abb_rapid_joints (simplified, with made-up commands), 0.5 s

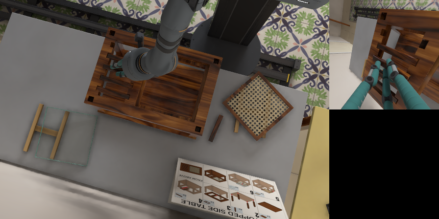R joints 73 -57 58 97 -80 41 -24, 479 -426 271, -1 -56 -83, -86 42 -28, 21. Torso joints 934. Base. Camera 735 -178 1350, -15 -4 -99, -27 96 0
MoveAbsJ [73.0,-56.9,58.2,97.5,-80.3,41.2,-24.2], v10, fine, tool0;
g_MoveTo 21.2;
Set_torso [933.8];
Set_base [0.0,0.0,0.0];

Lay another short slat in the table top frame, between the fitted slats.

MoveAbsJ [73.9,-60.7,61.6,96.1,-85.5,45.4,-18.4], v40, fine, tool0;
g_MoveTo 0.2;
Set_base [0.0,0.1,0.0];
